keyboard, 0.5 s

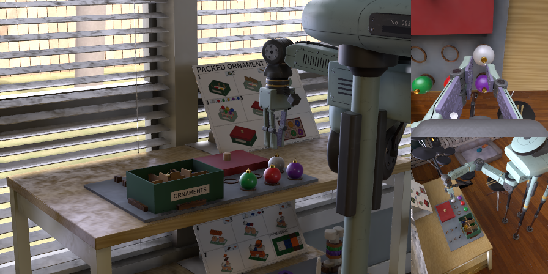R 192 458 1825, -1 100 -1, 84 1 54, 22. Base. Camera 558, 0 24 97, 100 0 0

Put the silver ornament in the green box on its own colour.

> d6 f7 w4
